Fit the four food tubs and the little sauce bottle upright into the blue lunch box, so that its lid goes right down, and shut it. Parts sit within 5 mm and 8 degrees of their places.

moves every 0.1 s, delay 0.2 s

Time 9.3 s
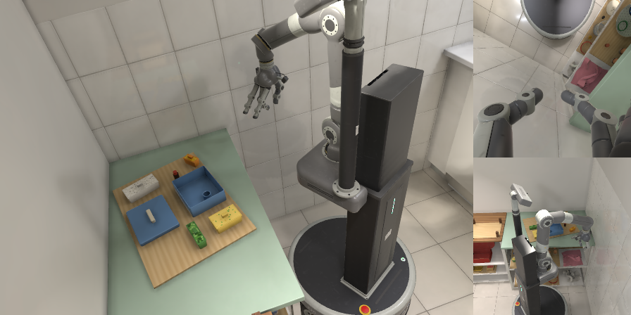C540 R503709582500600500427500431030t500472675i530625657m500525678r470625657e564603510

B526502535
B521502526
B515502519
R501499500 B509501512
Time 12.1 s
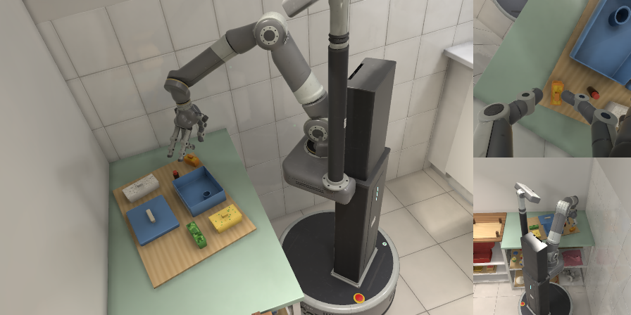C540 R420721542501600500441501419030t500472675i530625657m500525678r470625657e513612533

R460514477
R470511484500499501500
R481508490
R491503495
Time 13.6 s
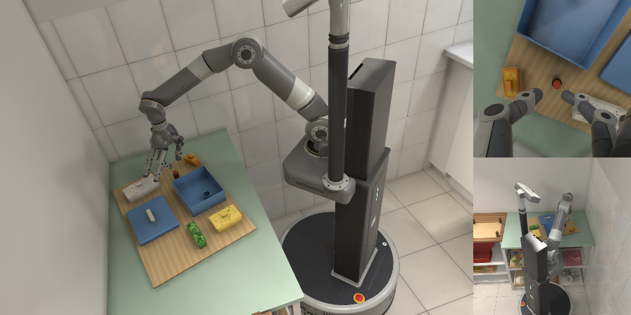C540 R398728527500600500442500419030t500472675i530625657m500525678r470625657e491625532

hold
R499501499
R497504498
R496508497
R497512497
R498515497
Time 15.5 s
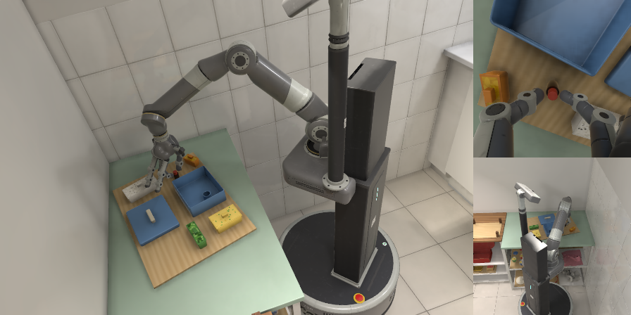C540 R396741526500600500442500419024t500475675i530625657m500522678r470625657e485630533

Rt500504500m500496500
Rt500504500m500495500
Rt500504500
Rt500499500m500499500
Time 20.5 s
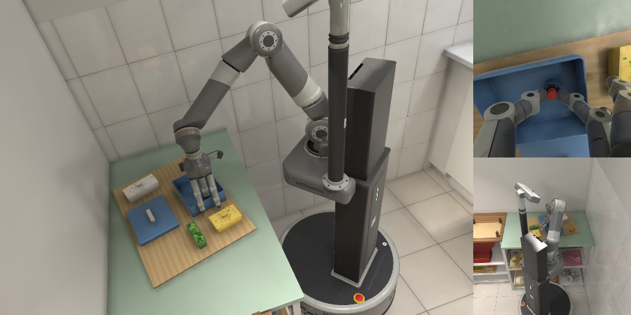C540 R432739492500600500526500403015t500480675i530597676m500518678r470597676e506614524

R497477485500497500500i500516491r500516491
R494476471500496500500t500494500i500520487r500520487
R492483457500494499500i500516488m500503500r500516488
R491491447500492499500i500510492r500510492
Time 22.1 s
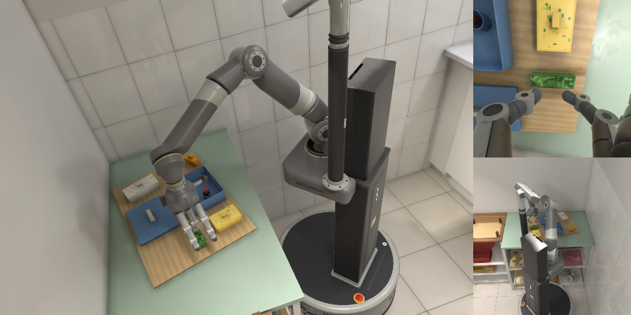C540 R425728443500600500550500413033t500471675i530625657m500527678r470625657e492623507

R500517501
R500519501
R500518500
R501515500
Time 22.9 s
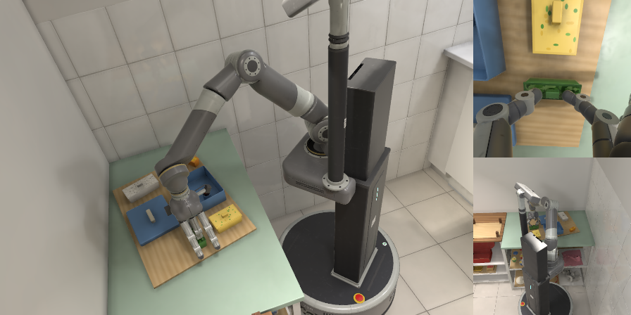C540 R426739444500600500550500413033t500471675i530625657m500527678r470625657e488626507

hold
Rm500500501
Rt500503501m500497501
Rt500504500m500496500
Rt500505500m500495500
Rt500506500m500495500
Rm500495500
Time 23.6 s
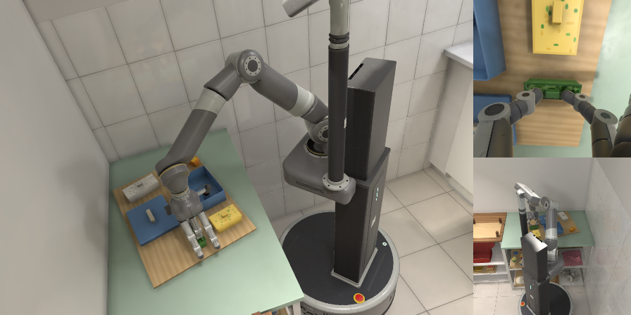C540 R426739444500600500550500413029t500473676i530625657m500525678r470625657e488626507

Rt500505500m500501500
R500503500t500505500m500501500
Rt500505500
Rt500505500
Rt500502499m500495499r500499501
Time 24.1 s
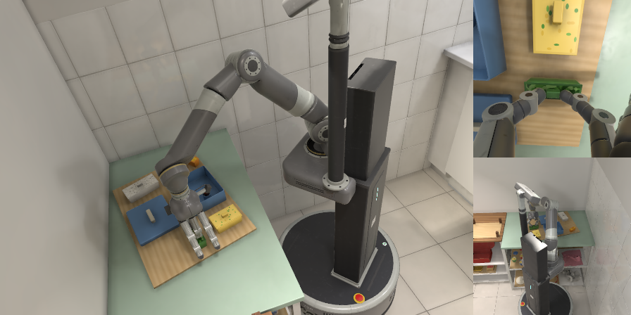C540 R425739444500600500550501413022t500478676i530625657m500524678r470625657e488626507

Rt500506497i500496504m500487496r500496504
Rt500511495i500493506m500480492r500493506
R501502500t500513495i500493506m500479492r500492507
R501495500i500492506r500490508
R501486500i500492506r500492506
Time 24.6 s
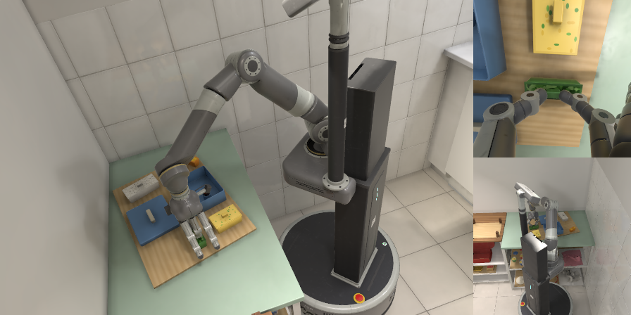C540 R425739444500600501550501413019t500480675i530620661m500522677r470619662e488626506

R500476503499504500500i500492506m500481493r500493505
R501470508500510500500i500492505
R502472514500518499500i500492505
R503478519500525499500i500493504r500498501
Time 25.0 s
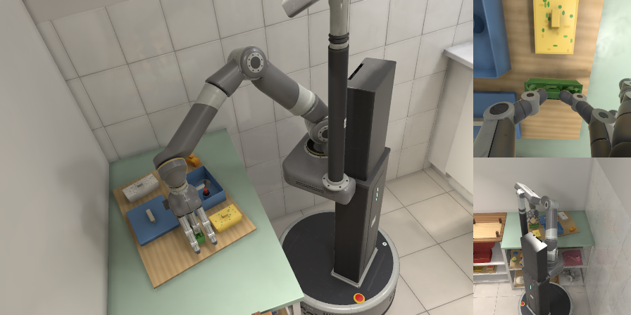C540 R426732445500600500546500411018t500480675i530611668m500521677r470610669e491624507

R503485524500529500500i500492504r500498501
R503490525500531500500r500497502
R504495526500532499500i500494503r500496502
R504498525501532499500i500494503
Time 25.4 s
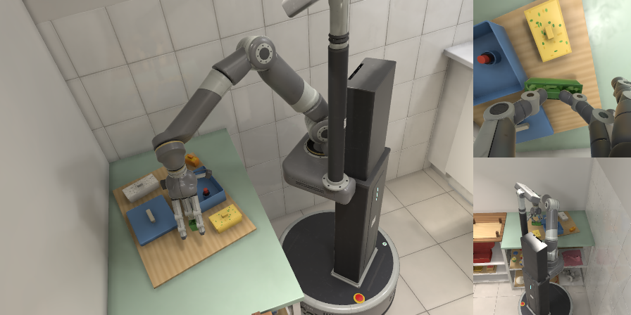C540 R426723454500600500508500400018t500480675i530602673m500521677r470607671e498618510

R504499526501532500500
R504500526500532500500r500497502
R504501526500532500500r500496502
R503501525501531500500
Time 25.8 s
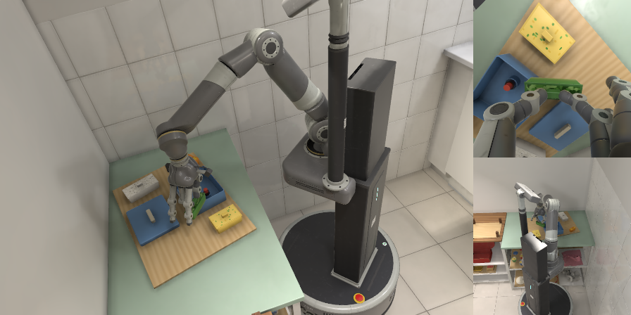C540 R428722465500600500458500409018t500480675i530596676m500521677r470603673e505614512

R503500522501528500500
R503500518500524500500r500498501
R502500513500517500500
R502500509500511500500
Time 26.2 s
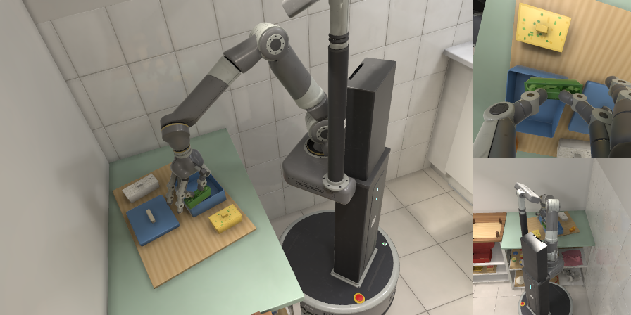C540 R429723476500600500422500438018t500480675i530595676m500521677r470599675e509612514

R501500505500506500500
hold
hold
hold
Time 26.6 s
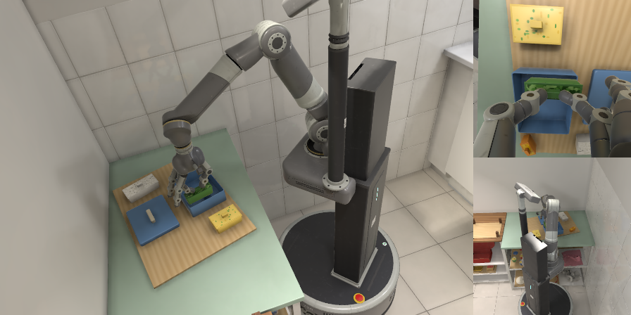C540 R429723479500600500413500450018t500480675i530595676m500521677r470598675e511611514

R500502499501499500500
R501505499502499500500
R501509499
R500513500
R500517501
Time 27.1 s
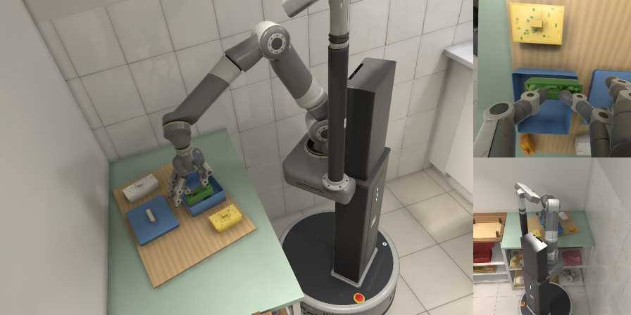C540 R429724479500600502414501449018t500480675i530595676m500521677r470598675e510612514

R500519500
R501519500
R500516500
R500512500
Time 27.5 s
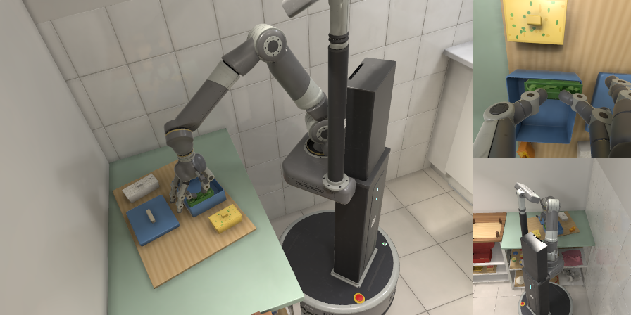C540 R429732479500600502414501449018t500480675i530595676m500521677r470598675e507613513

R501509500
R501505500
R500502500
R500501500
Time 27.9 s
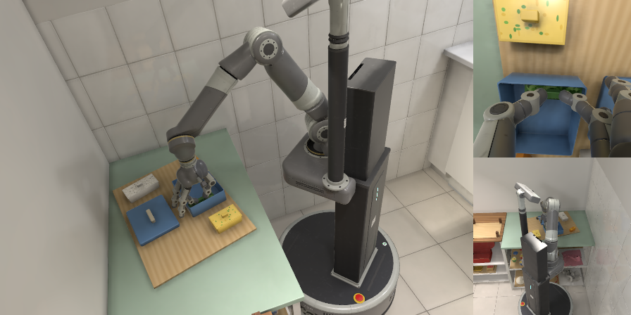C540 R429738479500600502414501449018t500480675i530595676m500521677r470598675e504615513

hold
hold
R500500500t500509497m500485495r500499500
Rt500503499m500495499r500499500
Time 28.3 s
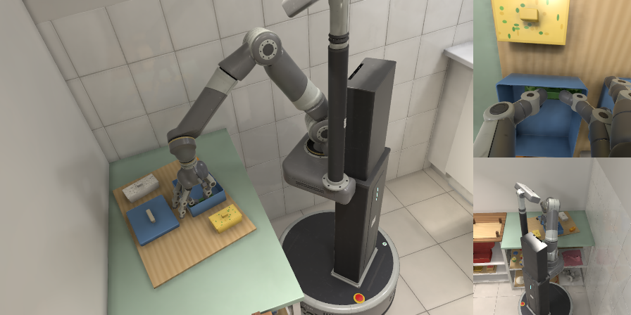C540 R429738479500600502414501449018t500480675i530595676m500522677r470598675e504615513

Rt500499500m500501500r500501500
R500497500t500498500m500502500r500501500
R501491500t500497500m500503500
R502484498t500496500m500504500
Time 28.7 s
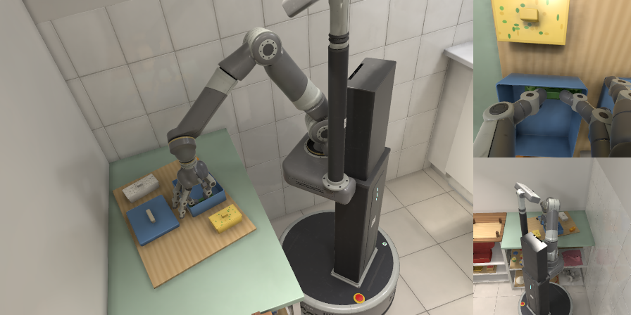C540 R429738479500600502414501449021t500479676i530595676m500523678r470598675e504615513

R508479493t500493500i500514492r500513492
R515478485i500519489m500502500r500515491
R525484475499501500500i500520488r500516490
R533492467i500517488r500514490
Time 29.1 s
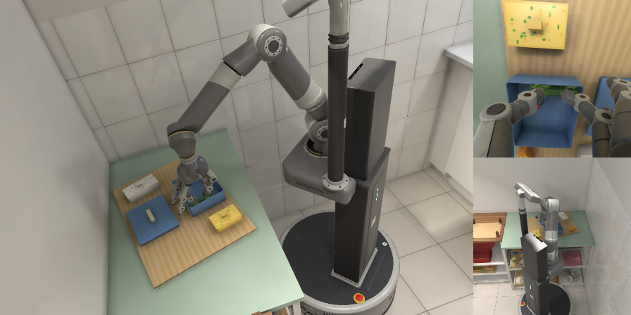C540 R432731477500600502414501449030t500474676i530601673m500527678r470603673e508613513

R534498466499500499500i500512491r500511491
R530500470t500499500r500509492
R522501478i500504496
R515501486
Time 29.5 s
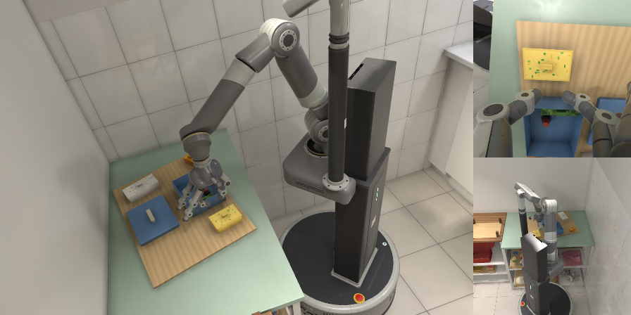C540 R446727464500600501413500450033t500471676i530622659m500527678r470620661e517609510

R507500493i500501499
R502500498i500505496
Ri500505496
Ri500503497r500501500
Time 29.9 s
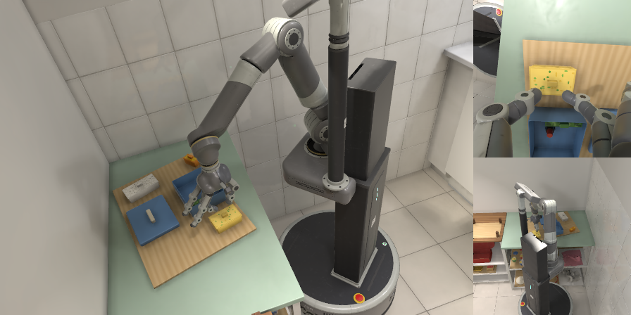C540 R452728458500600501413500450033t500471676i530621661m500527678r470624657e520608509

R500501501
R500506501
R500512501i500503497
R500517501
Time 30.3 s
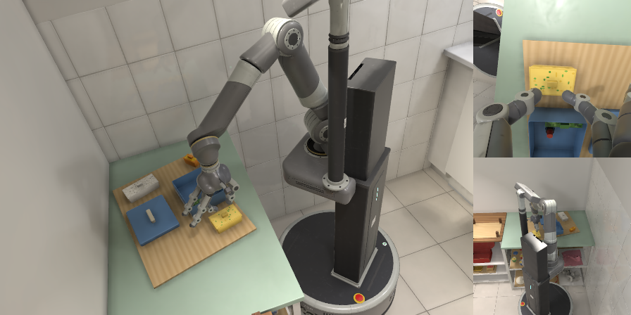C540 R452728459500600500413500450033t500471676i530622659m500527678r470625657e520608509

R500519501
R500518500
R500515500
R501510500
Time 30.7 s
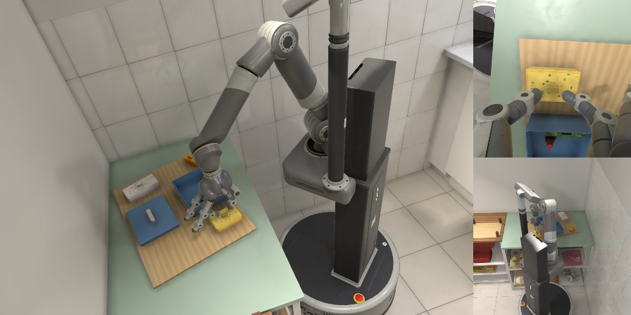C540 R452736459501600501413501450033t500471676i530622659m500527678r470625657e516610508

R500505500
hold
Rm500501501
Rt500500501
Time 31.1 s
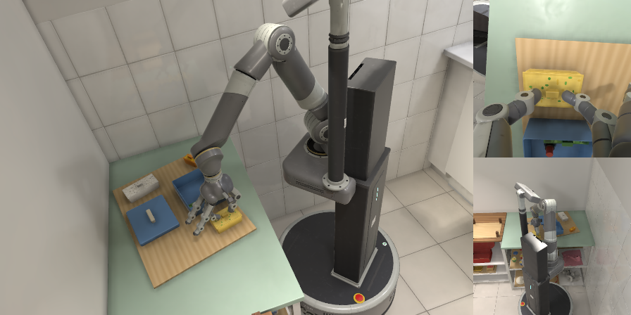C540 R452739459500600500413500450033t500471675i530622659m500527678r470625657e513611507

hold
Rt500503501i500503498m500497501
Rt500505500m500496500
Rm500495500
Rt500506500m500494500
R500503500t500506500m500495500
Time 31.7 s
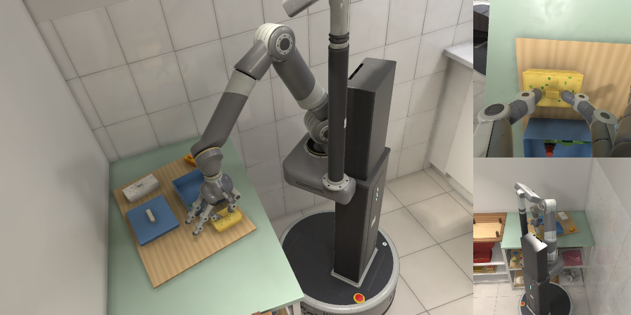C540 R452739459500600500413501450029t500472676i530624658m500524678r470625657e513611507

Rm500499500
Rt500506500m500501500
Rt500506500
hold
Rt500502499m500498499
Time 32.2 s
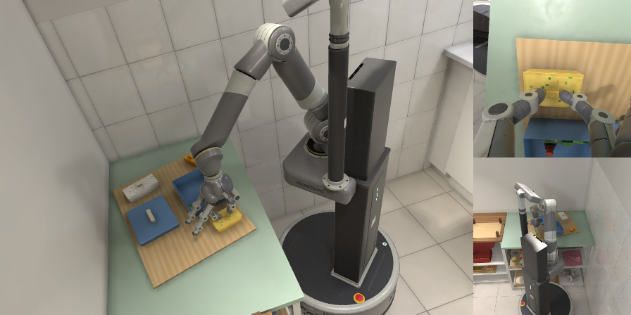C540 R452739459501600501413501450022t500478676i530625657m500523678r470625657e513611507

R499503500t500507497i500497503m500486496r500497503
Rt500514494i500493506m500476491r500493506
R499501500t500519492i500493506m500470487r500493506
R500494500i500492506r500492506
R499484502t500519492i500492506r500492506
R496472508i500492506r500492506
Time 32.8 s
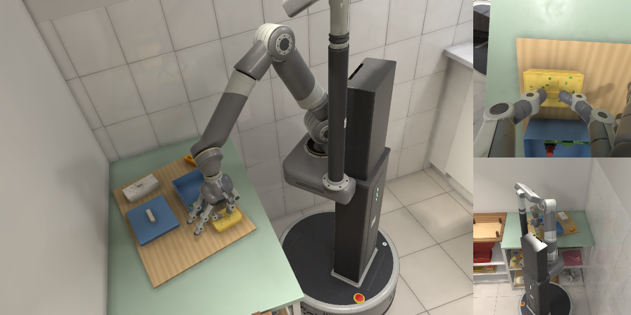C540 R452739459501600501413501450018t500479676i530619661m500521678r470620662e513611507

R493466517i500492505r500492505
R487470531500501500500i500492505r500492505
R481478543500503500500i500492505r500492505
R478487549500508499500i500492505r500492505
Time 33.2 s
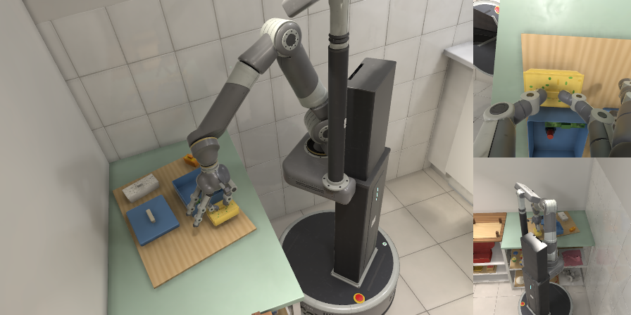C540 R450729463500600500414500450018t500480675i530610668m500520678r470611668e520608510

R479494548500514499500i500492504r500493504
R481499543500521500500
R484500539501527500500
R486500533501531500500i500496502r500498501
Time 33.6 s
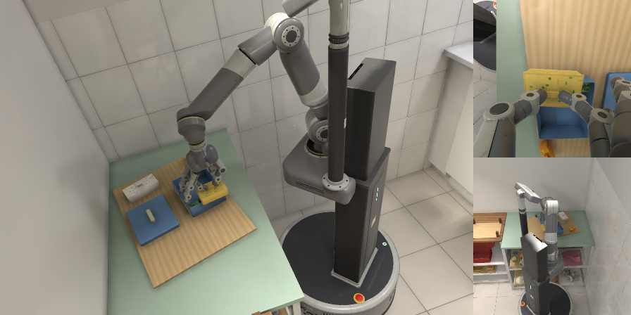C540 R440722482501600500408500461018t500480675i530601674m500520678r470601674e521607515

R487500528501534500500
R490500524501536500500
R491500521500537501500
R493500518500537501500
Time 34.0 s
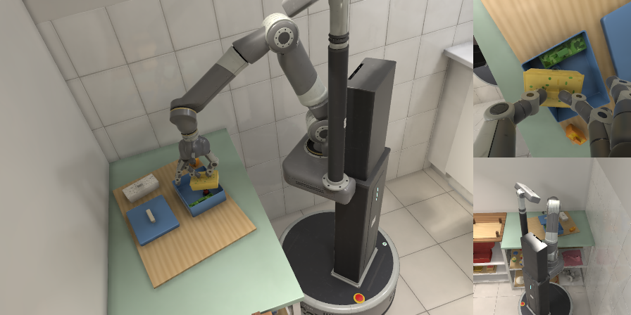C540 R433723497501600500400501508018t500480675i530596676m500520678r470598675e518608517

R493500517501537500500
R494500514501534500500
R495500511500530500500
R497499508500522501500
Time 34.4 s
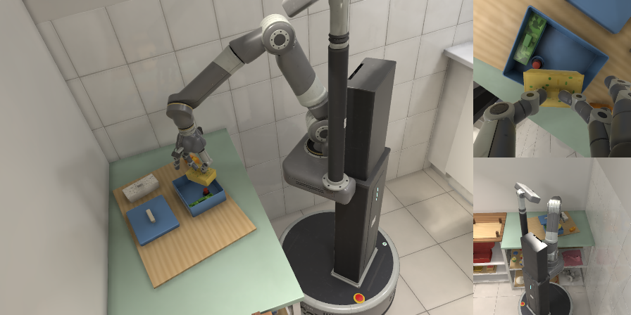C540 R429723506501600500421501561018t500480675i530595677m500520678r470598675e516609518

R498499505501514501500
R499499502500507500500
R500499500500502500500
hold
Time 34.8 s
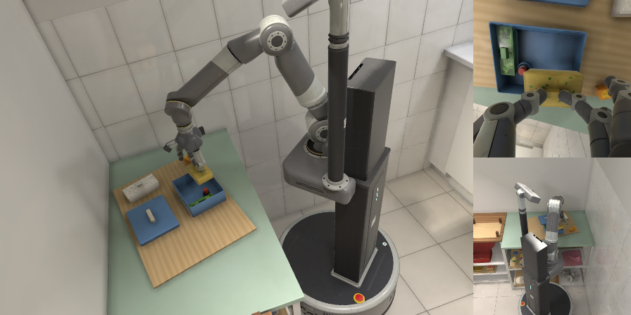C540 R427723510500600500448500585018t500480675i530595677m500520678r470598675e515610517

hold
R501501500500500500500
R501504499
R501509499
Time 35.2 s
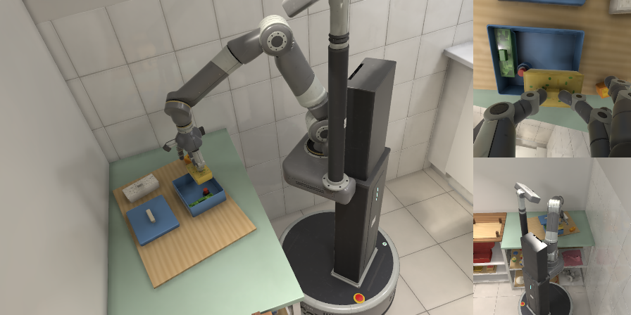C540 R427723510500600500449500586018t500480675i530595677m500520678r470598675e515610517

R501514499
R500517500
R500518500
R501518500
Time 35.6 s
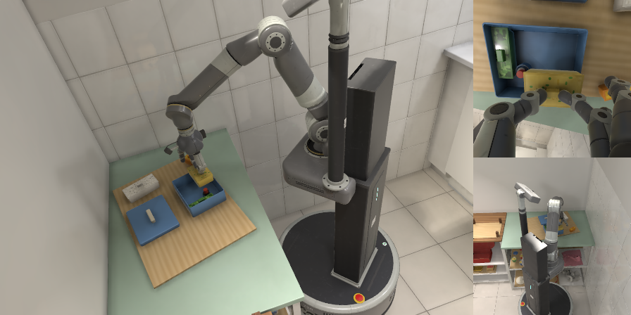C540 R427727509501600500449500586018t500480675i530595677m500520678r470598675e513610517

R501516500
R500512501
R500508501
R500504500
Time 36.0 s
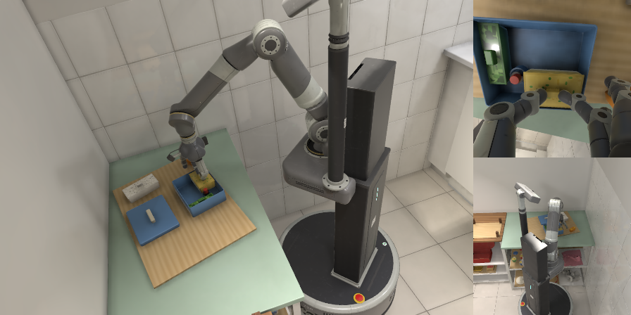C540 R427736509501600500449500586018t500480675i530595677m500520678r470598675e509612517

R500502500
hold
hold
hold
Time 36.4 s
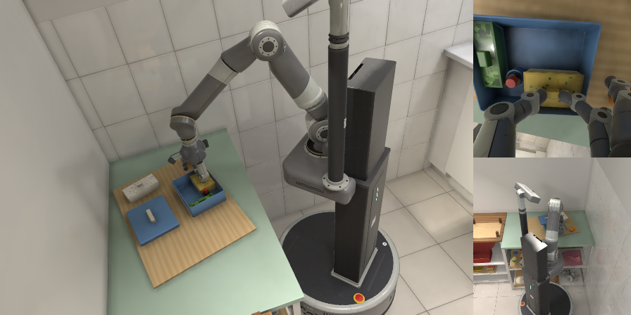C540 R427738509500600500449500586018t500480675i530594677m500520678r470598675e508613517

R501501500t500509497m500485495
Rt500499500m500499500
R500500500t500498500m500501500
R500497500t500497500m500502500
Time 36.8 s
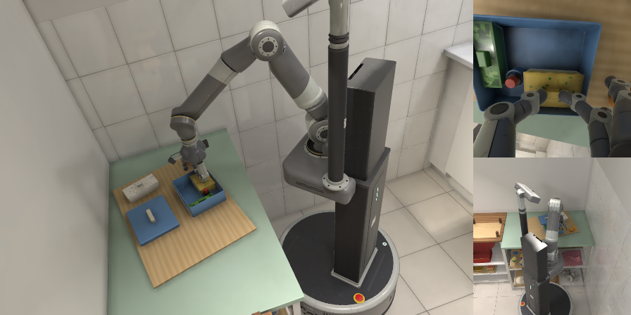C540 R427738509500600500449500586018t500480675i530594677m500521678r470598675e508613517

R500489501t500497500m500503500
R498480506500499500500t500493500i500509496m500505500r500508496
R493477521500495500500t500494500i500517491m500504500r500515491
R486479536500490499500i500517490r500520487
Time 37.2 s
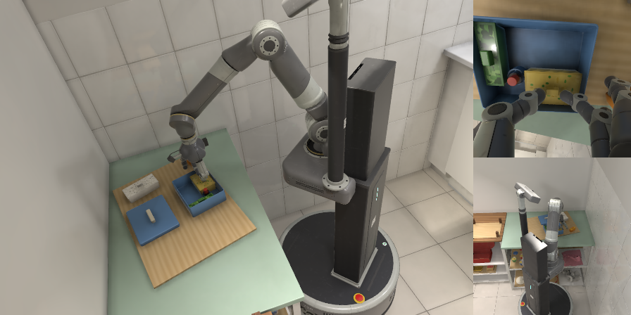C540 R427735510500600500449500586024t500476676i530595677m500524678r470598675e509612517

R482487548500486499500i500515490r500516488
R479495555500484500500t500499500i500513491r500511492
R480500556500485500500i500512491r500507494
R482502551500486500500i500508493r500505495
